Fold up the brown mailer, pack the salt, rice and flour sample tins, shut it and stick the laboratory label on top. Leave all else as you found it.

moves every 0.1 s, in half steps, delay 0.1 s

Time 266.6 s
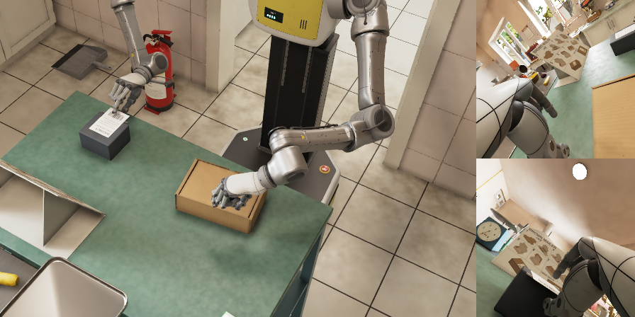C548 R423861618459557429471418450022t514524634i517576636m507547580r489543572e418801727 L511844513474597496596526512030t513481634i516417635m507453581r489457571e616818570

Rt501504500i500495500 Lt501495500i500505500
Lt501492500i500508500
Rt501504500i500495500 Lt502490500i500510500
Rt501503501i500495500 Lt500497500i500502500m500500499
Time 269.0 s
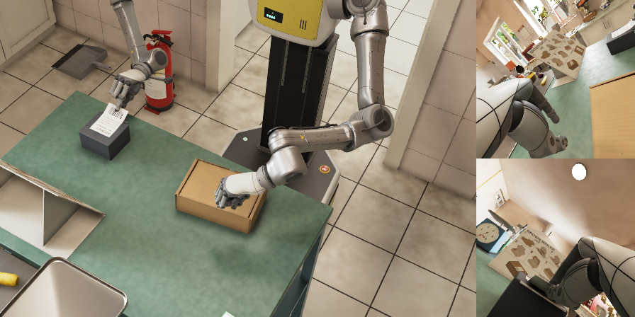C548 R423855618459558429471418450000t517543634i518554635m507548572r489544563e418798728 L512845513477597497597524509012t515469634i516429636m507453580r489457571e615817569

R522404487499498502500t500512496m500500497r500501498e493452499 L508496509500512494500
R539418467t500512496m500501498e492476482 L509496511500510494500
R561450450496496502500t500512496m500501498r500502499e495522456 L511496512500510494500
R579482439496496502500t500512496e501564438 L512496513500510494500
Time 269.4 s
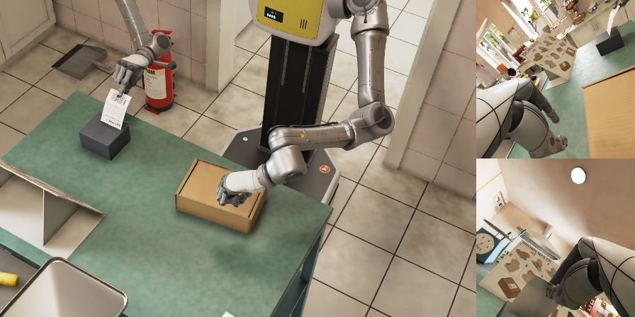C548 R428838614460557429472418450000t517543634i518554635m507548568r489545561e416789729 L513844515480598498598520501012t515469634i516429636m507453580r489457571e614815568

R588498434496496502500t500511496e507584424 L511496515500512494500
R590500432496496502500t500511496e512584418 L513496516500512494500
R590500432496494502500t500512496e519580413 L513496516500510494500
R590500432496494502500t500512496e524574410 L513496516500510494500
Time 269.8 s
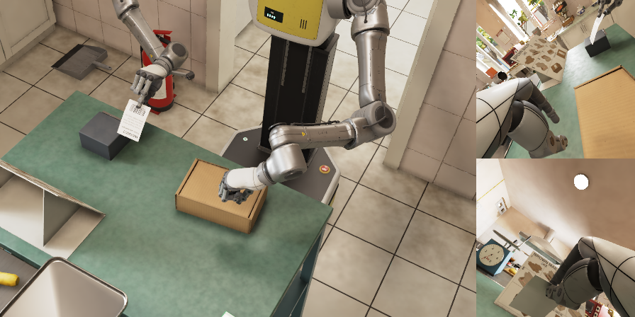C548 R445837600461555426474416452000t517543634i518554635m507549568r489547560e417803715 L515844518484599499598516493012t515469634i516429636m507453580r489457571e615813568

R590500435496496502500t500512496e531570408 L513494516500510494500
R588500434496496502500t500512496e537564408 L514494517500510494500
R588502434496494502500t500512496e542558407 L514494517500512494500
R588502434t500512496e547552408 L513496516500512494500
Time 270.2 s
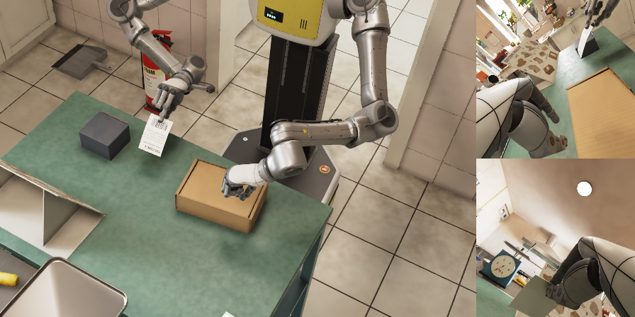C548 R463838585463552423477415453000t517543634i518554635m507549568r489547560e423817697 L518843521488599499598512486012t515469634i516429636m507453580r489457571e617812567

R588500434496494502500t500511496e551546409 L510494516500510494500
R587500435t500511496e555540411 L511496518501510493500
R587500435496494502500t500512496e559534413 L511496518501510493500
R587500435t500512496e562528416 L511496515500512494500
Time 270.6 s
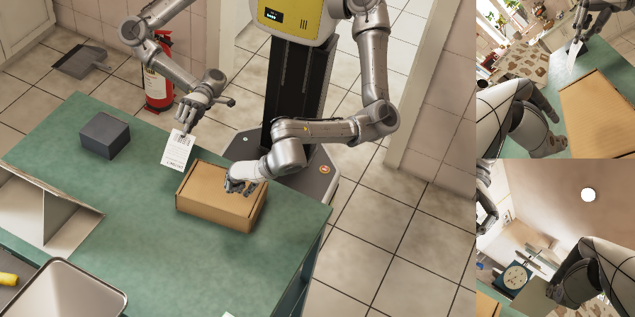C548 R481838571464550421479413454000t517543634i518554635m507549568r489547560e433827679 L520843524492600500597508478012t515469634i516429636m507453580r489457571e617810567

R585502438497494500500t500512496e562522421 L510496513501510496500
R579500441497496500500t500511496e561516429 L508496512500510494500
R570500449497496500500t500511496e555512439 L507496511500510494500
R558498457499496502500t500512496 L505496510500512494500
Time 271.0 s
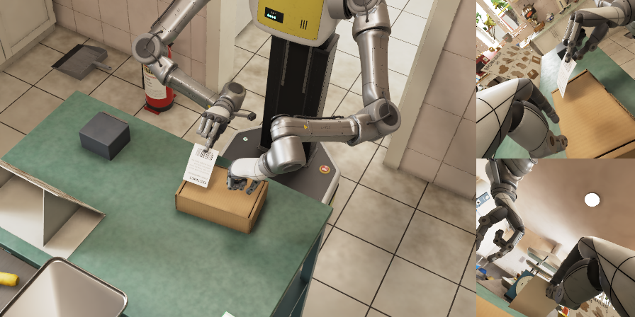C548 R498839558466548419481412456000t517543634i518554635m507549568r489547560e446833662 L522842526496600500596504471012t515469634i516429636m507453580r489457571e617809566

R546500465499496502500t500512496 L503496508500512494500
R535498475t500511496 L499496507500510494500
R520500488t500511496
R507498498t500512496
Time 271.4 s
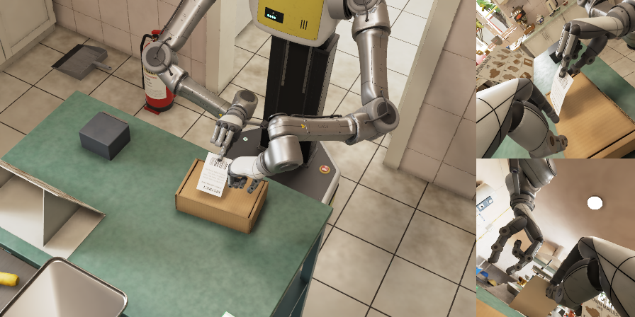C548 R507839551467547418483412456000t517543634i518554635m507549568r489547560e455834654 L522842527500600500593500464012t515469634i516429636m507453580r489457571e615807565

Rt500512496
Rt500511496 L500496503
Rt500511496
Rt500512496
R497498503t500512496
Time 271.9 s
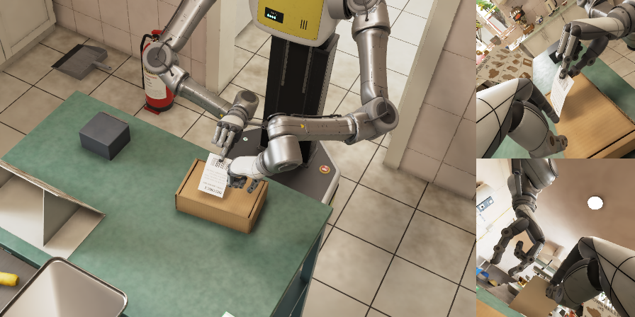C548 R507839551468547418483412456000t517543634i518554635m507549568r489547560e456835653 L523842527500600500593500464012t515469634i516429636m507453580r489457571e615807565

Rt500511496 L499498504
Rt499511496
Rt499511496
Rt499512496
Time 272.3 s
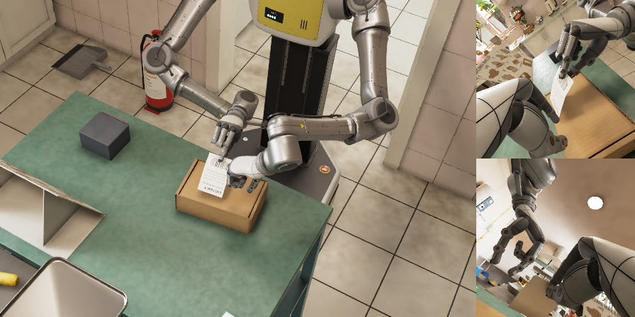C548 R507839551468547418483412456000t517543634i518554635m507549568r489547560e456835654 L522842528500600500593500464012t515469634i516429636m507453580r489457571e615807565

Rt499512496
R499508504t499512496
R500524506497498500500t499511496
R502540507t499511496e505508507
R502546507t499512496e509510505
R504546511t499512496e509514508 L489504509
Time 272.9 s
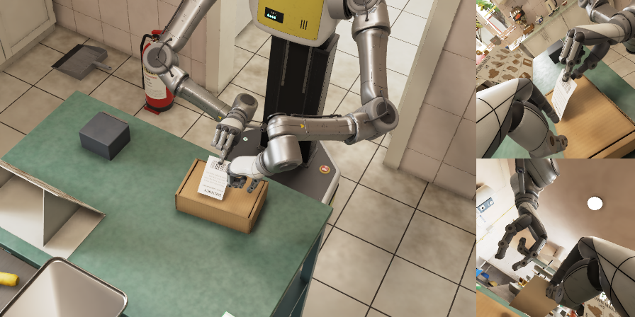C548 R507843551468546417483411457000t517543634i518554635m507549568r489547560e456836655 L522842528500600500593500464012t515469634i516429636m507453580r489457571e615807565

R505544515t499511496e509518511 L470512519
R506538518t499511496e509516511 L449520532
R504534517t499511496e508514509 L432526542498502499500
R504528514t499512496 L430532545
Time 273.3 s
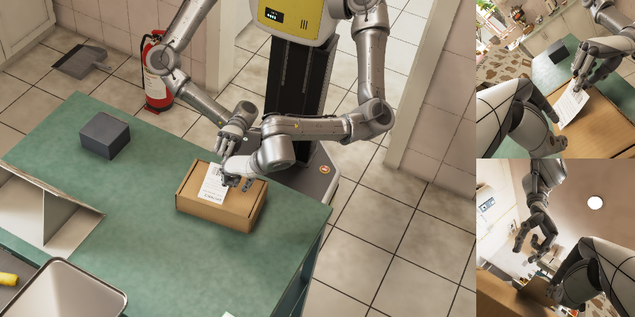C548 R508853553468546417483411457000t517543634i518554635m507549568r489547560e458839657 L517845531500600500593500464012t515469634i516429636m507453580r489457571e611808566

R502524510t499512496 L435536542
R502516507t499511496 L453538531
Rt499511496 L472542521
Rt499511496 L489540509
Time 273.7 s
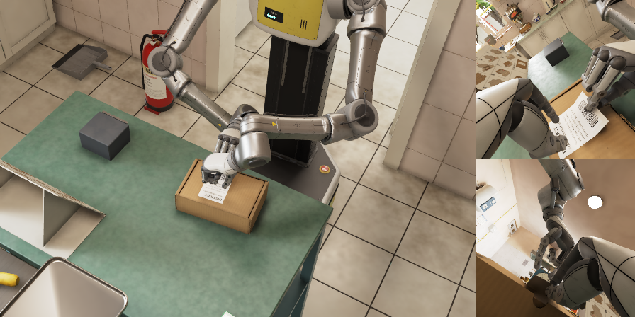C548 R508858555468546417483411457000t517543634i518554635m507549568r489547560e459841659 L504852538501600500593499463012t515469634i516429636m507453580r489457571e602812568

Rt499512496 L498534506
Rt499512496 L500524503
Rt499511496
Rt499512496 Li500499500
